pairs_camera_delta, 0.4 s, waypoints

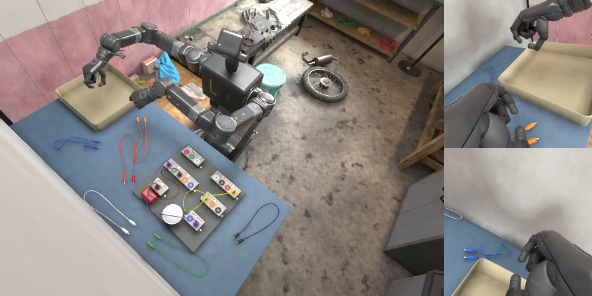R -600 -286 1160, -19 82 54, -52 38 -76, 11, tips 18 29 106, 17 65 108, 6 43 74, -10 40 66, -22 39 60. L -386 -229 1184, -21 14 97, 96 -14 23, 11, tips 17 -29 106, 18 -65 108, 6 -43 74, -10 -40 66, -22 -39 60. Base. Camera 1103, 13 -51 -85

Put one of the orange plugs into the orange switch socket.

R: position x=+0 y=+0 z=-1 rotation rx=-0.1 ry=+0.0 rz=+0.0 grip=+1 thumb thumb_x=+0 thumb_y=+0 thumb_z=+0 index index_x=+0 index_y=+0 index_z=+0 middle middle_x=+0 middle_y=+1 middle_z=-1 ring ring_x=+0 ring_y=+0 ring_z=+0 little little_x=+0 little_y=+0 little_z=+0 | L: position x=-8 y=+64 z=+102 rotation rx=+0.0 ry=+0.1 rz=+0.0 grip=+1 thumb thumb_x=+0 thumb_y=+0 thumb_z=+0 index index_x=+0 index_y=+0 index_z=+0 middle middle_x=+0 middle_y=+0 middle_z=+0 ring ring_x=+0 ring_y=+0 ring_z=+0 little little_x=+0 little_y=+0 little_z=+1
